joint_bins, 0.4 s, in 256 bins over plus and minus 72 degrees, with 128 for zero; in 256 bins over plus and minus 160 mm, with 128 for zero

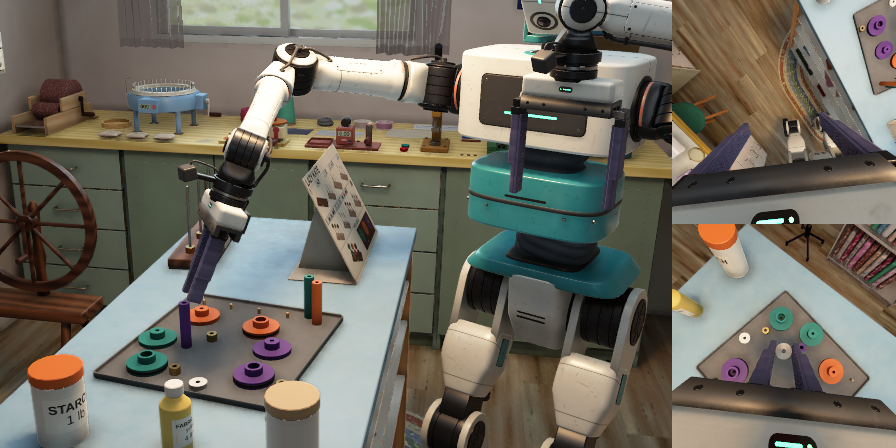R joints 102 42 -122 74 -96 61 69, 635 -377 881, 32 -21 -92, -55 -84 0, 29. L joints 122 39 -96 102 -62 99 -116, 410 161 1101, 0 0 -100, 0 -100 0, 128. Torso joints 347. Base. Camera 1489 536 1419, -77 -55 -32, -59 81 1

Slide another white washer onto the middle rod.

145 155 127 162 119 144 143 0 128 128 128 128 128 128 128 255 128 128 128 128
